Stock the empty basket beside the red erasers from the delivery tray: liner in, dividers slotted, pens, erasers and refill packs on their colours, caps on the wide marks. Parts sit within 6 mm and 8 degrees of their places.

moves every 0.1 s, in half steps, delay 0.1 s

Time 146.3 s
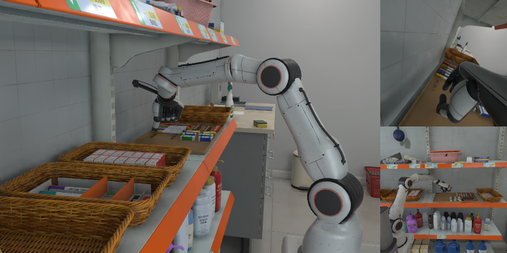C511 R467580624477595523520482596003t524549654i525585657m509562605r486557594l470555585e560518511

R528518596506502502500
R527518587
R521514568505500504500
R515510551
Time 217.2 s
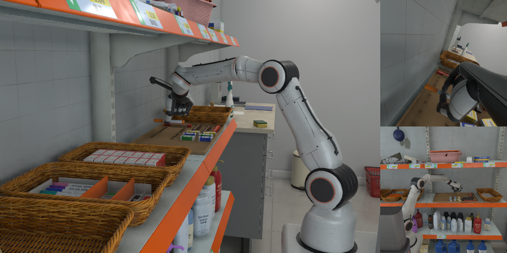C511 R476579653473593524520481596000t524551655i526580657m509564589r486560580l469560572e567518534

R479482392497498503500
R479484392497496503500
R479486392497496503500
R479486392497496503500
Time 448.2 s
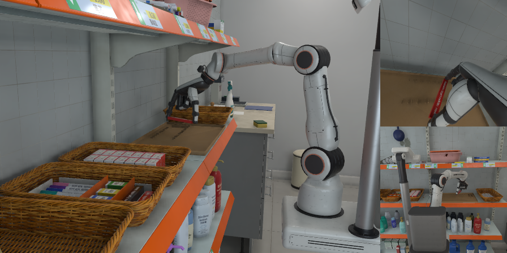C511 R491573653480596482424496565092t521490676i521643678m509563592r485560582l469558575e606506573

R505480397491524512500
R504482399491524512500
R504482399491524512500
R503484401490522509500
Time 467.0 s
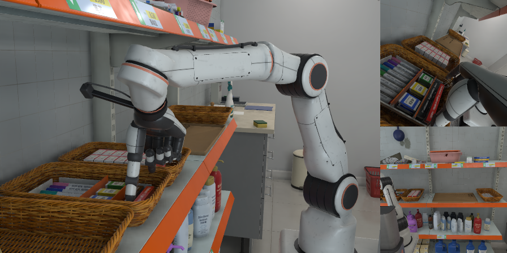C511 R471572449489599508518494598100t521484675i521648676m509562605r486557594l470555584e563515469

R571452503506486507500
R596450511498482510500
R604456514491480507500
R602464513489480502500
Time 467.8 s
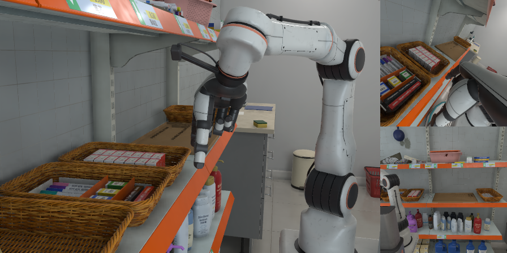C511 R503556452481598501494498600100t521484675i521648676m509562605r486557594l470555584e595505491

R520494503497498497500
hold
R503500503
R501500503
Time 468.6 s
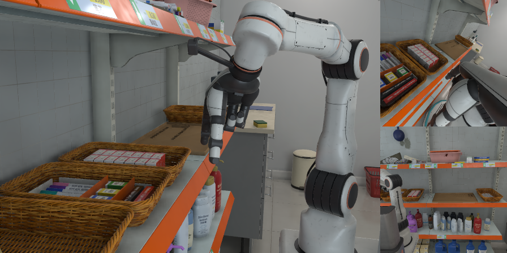C511 R508555452482598498492500600100t521484675i521648676m509562605r486557594l470555584e599505495

hold
hold
hold
hold
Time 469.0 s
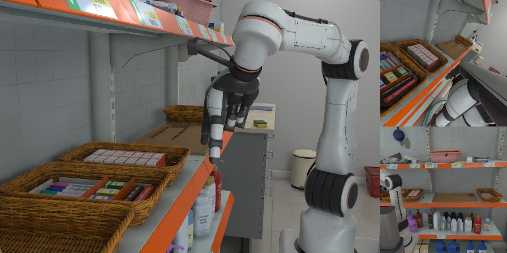C511 R508555452482598499492500600100t521484675i521648676m509562605r486557594l470555584e599505495

hold
hold
hold
hold
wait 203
done
